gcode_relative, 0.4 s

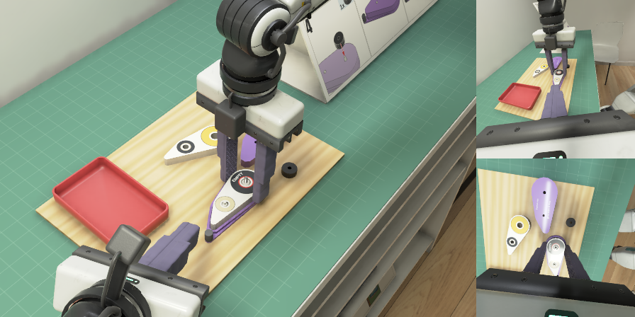R 462 -200 27, 0 0 -100, -91 42 0, 45. L 490 -44 97, -7 -87 -49, -100 7 0, 0. Base. Camera 346 326 652, 16 -66 -73, -97 -26 3

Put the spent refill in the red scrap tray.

T1 G91 G1 X0.6 Y0.6 Z19.0 A0.0 B0.0 C0.0 S35.4
T2 G91 G1 X0.0 Y0.0 Z0.0 A0.0 B0.0 C0.0 S0.1
